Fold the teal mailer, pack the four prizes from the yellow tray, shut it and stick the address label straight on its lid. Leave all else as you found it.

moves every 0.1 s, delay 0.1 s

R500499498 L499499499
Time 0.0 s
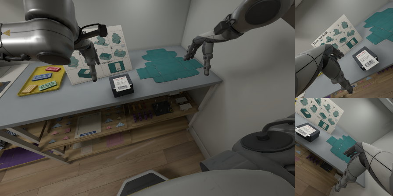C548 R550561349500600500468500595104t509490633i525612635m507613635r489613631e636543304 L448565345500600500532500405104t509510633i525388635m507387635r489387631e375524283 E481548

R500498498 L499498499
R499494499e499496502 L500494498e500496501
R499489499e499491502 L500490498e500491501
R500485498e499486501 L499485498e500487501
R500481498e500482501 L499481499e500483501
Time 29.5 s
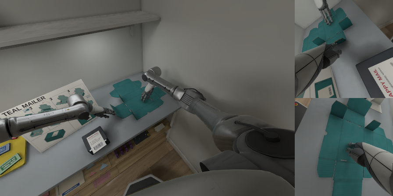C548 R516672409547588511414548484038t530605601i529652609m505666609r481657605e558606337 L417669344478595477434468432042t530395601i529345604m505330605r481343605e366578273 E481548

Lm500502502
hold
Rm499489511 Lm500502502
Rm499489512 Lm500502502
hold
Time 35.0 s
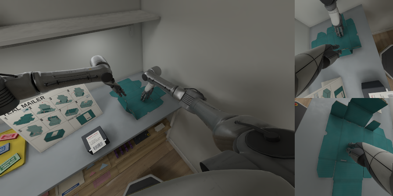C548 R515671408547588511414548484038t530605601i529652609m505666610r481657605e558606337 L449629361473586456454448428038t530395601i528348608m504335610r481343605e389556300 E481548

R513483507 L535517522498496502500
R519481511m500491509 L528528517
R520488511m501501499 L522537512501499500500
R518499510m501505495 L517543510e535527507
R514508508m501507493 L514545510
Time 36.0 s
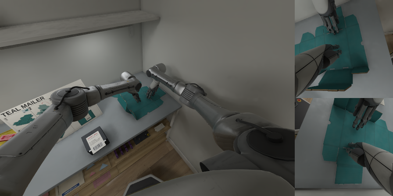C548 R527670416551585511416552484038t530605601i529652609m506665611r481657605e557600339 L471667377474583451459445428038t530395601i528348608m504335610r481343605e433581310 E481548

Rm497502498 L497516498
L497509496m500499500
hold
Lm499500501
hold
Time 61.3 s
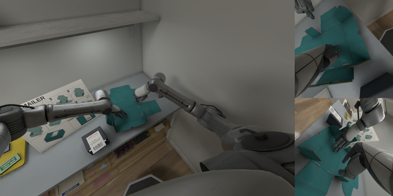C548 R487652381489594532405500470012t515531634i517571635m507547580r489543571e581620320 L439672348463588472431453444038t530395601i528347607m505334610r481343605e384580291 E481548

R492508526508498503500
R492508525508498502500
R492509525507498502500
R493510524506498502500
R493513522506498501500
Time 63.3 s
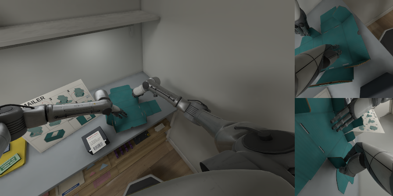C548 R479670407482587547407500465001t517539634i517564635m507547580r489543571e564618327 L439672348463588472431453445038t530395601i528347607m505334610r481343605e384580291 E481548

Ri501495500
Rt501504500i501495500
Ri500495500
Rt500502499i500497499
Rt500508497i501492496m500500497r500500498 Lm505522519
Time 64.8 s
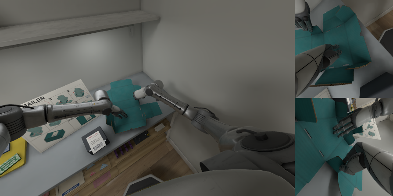C548 R483665395479580556406500465000t517543634i519557636m507548570r489545562e576626316 L439672348463589472430454445037t530395601i528347607m512336612r481343605e384580291 E481548

R508501474505500502500t501515495m500501497r500501499
R508507475506500502500t501515495i502487495r500502499 Lm496518516
R508513475505499502500t501515495 Lm495517515
R506515481503499501500t501515495 Lm494516515
R501508496500500500500t501514495 Lm493516515
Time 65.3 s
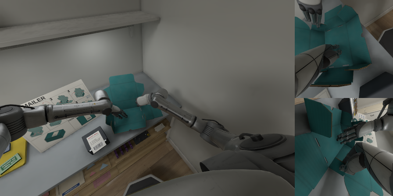C548 R487667385476573564407500465000t517544634i518558636m507549568r489547560e584632304 L439672348463589472430454446037t530395601i528347607m513336612r481343605e384580292 E481548

R496500509497500498500t501514495 Lm492516514
R493495516495500498500t501514495 Lm492516514
R494497516495500498500t501509497i501491497 Lm491516514
R496498509t500502499i500498499 Lm490514513
Rt500499500i500501500 Lm489514512
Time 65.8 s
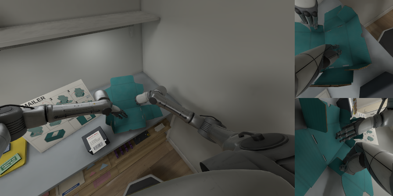C548 R485666390478577559406500465000t517543634i518558636m507549568r489547560e581629310 L439672348463589472429454447037t530395601i528347607m512337613r481343605e384580291 E481548

Lm488513512
Rt500500499i500501500 Lm487513512
Rt500499500 Lm487513511
Rt500497500i500504500 Lm486513511
Rt499493500i499507500m500499505r500498504 Lm485513511
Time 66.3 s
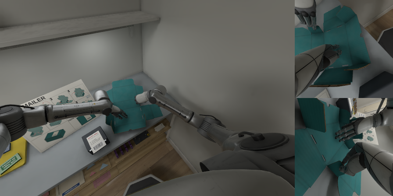C548 R485665390478577559406500465000t517541634i518560636m507549568r489547560e580629311 L439672348463589472429454447038t530395601i528347607m509336612r481343605e384580292 E481548

Rm500499504r500497507
Rm500499508r500497507 Lm484512511
R500500501m500500505r500499506 Lm484512511
Rm500501504r500500504 Lm484512510
R501496498m500500502r500500503 Lm484512510
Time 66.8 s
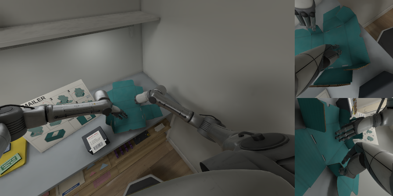C548 R485665390478577559406500465007t516534634i517567636m507548576r489544569e580628311 L439672348463589473428454448038t530395601i528347607m506335611r481343605e384580292 E481548

R503482492499500499500m500500502e505499500
R505468487498500499500t500498500i499502499m500500502e509496501 Lm484512509
R505461486497500499500t499496500i499504499m500500502r500500501e510493505 Lm483511509
R504465489496500499500i499504500m500500502
R502480494
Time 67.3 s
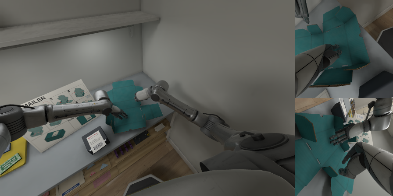C548 R487650384479580557406500465012t515531634i516570635m507548579r489544571e584626313 L439672348463589473428454448038t530395601i529347607m504335610r481343605e384580292 E481548

hold
hold
hold
Lm490513511
hold
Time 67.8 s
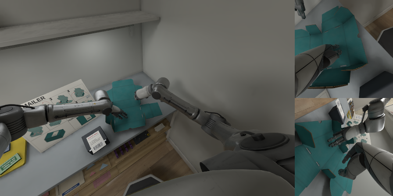C548 R487648383479580556406500465013t515531634i516571636m507548580r489544571e585625313 L439672348462588472429453448039t530395601i529347607m498334609r481343605e384580292 E481548

Rt500498501i500503501m500499502 Lm491513512
Rt498488502i500515502m499500515r500498508 Lm492514512
Rt496474502i502526502m498518541r499505534 Lm493514513
Rt495466499i506533499m498550550r499531555
Rt496471497i506525498m498562537r499560549 Lm494514514
Ri506515497m502547514r501557525 Lm495514514
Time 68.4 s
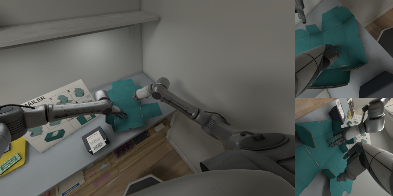C548 R487648383479580556406500465074t510501636i520603637m505578630r488559619e585625313 L439672348462588472429453448039t530395601i529347607m499333608r481343605e384580292 E481548

Rm502521501r501534504 Lm495515514
Rm502507499r501517498 Lm496514514
Rt500501501i501500500m500501500 Lm497515514
R501501500496503502500m500499500 Lm497515514
R502502500490507504500t500503501i500501500m500499500r500499500 Lm498514514
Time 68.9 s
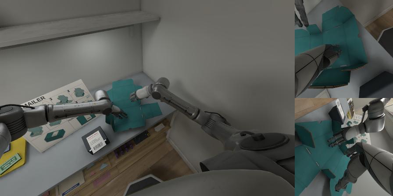C548 R487648383479580556406499465104t509490633i525610636m506612636r489611631e585625312 L439672348462588472429453447039t530395601i529347607m500334609r481343605e384580292 E481548

R503504500487510505500i500501500m500501500 Lm498515514
R504504500486511505500t500508502i500498501m500499500 Lm499515514
R504504500486510506500t500501500i500499500m500498500 Lm500515514
R503504499486510506500t500501500i500501500m500499500 Lm500516515
R503503499486510505500t500510501i500496501m500497500 Lm500516515
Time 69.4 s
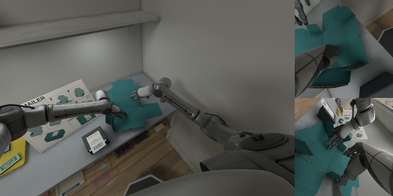C548 R489650383479589540403485482097t510496635i525608636m506611636r489609631e584627310 L439672348462588472430453446039t530395601i529347607m502334609r481343605e384580292 E481548

R503502500486511505500t500498499i500499500m500499500
R502502500486511506500t499504501i500496501m500498500 Lm500516515
R502502500486510506500t499493499i500502499m500500499
R501501500486510505500m500500499
R502500501486511505500m500501500 Li500497497m500517516
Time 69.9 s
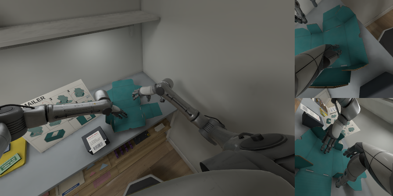C548 R490652382475595520404473507094t510497635i525606636m506608635r489609631e582630308 L439672348463588472430453446039t530395601i529347607m503334609r481343605e384580292 E481548

R502500501486511506500e491506495
R501500501486510506500 Lm500517516
R500499501486510506500
R501499502486510505500
R501499502486510505500 Li500501500m501517516
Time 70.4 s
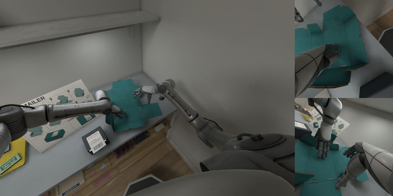C548 R491652381466594500411468533099t509494634i525608636m506609635r489609631e579633305 L439672348463588472430453446040t530395601i529344604m504334609r481343605e384580292 E481548

R501499503486511505500
R501498503486511506500 Li500501500m501518517
R500498503486511506500
R500497504486510505500
R501497504487510505500
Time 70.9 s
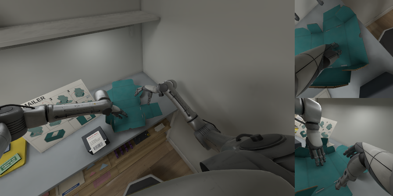C548 R491651382455588484424472558099t509494634i525608636m506609635r489609631e576635304 L439672348463588472430453446040t530395601i529345604m504334609r481343605e384580292 E481548

R501497505487511505500
R501498505486511506500
R501497506486510506500
R501497506486510505500
R500496506486511505500 Lm500519517
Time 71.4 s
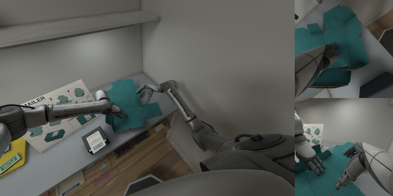C548 R491649384442576472439482577099t509494634i525608636m506609635r489609631e573636303 L439672348463588472430453445039t530395601i529345604m505334609r481343605e384580292 E481548

R500496507486511506500
R502496508486510506500
R502496508487510505500 Lm501519517
R501497508487511505500
R501497508486511506500
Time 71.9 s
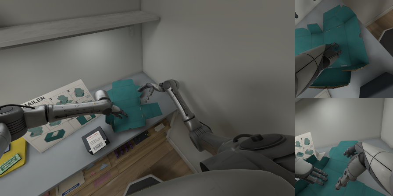C548 R492646389427560466459501591099t509494634i525608636m506609635r489609631e568637302 L439672348463588472430453446039t530395601i529345604m504334610r481343605e384580292 E481548

R502496509486510506500
R502496510486510505500e488501502 Lm501519517
R502497511486510505500
R501498511487510505500
R497503510489509505500
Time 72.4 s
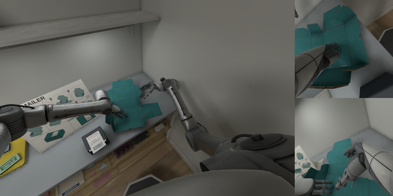C548 R493644394415542468475522594099t509494634i525608636m506609635r489609631e563637303 L439672348463588472430453445039t530395601i529345604m505334610r481343605e384580292 E481548

R492509509491507505500
R486515509494505504500
R481520508496504503500
R480523507497503503500e490497506
R480524507497502503500e495495508
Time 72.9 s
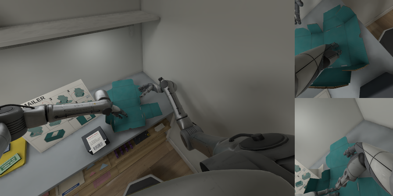C548 R487649399409531472482533593099t509494634i525608636m506609635r489609631e557637303 L439672348463588472430453445039t530395601i529345604m505334610r481343605e384580292 E481548

R483522505497502503500e493496507
R485519501498502502500e495498503
R490514494499502501500e504501498
R496508488e508504492
R500502484501501501500 Lm500519518
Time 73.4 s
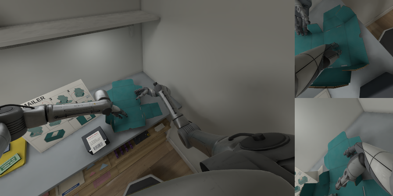C548 R479660400407526473483536592099t509494634i525608636m506609635r489609631e556636305 L439672348463588472430453445039t530395601i529345604m505334610r481343605e384580291 E481548

R502495482
R503491481503500501500
R504489480504500501500 Lm501518517
R504489478504499502500 Lm501519517
R505491476504498502500
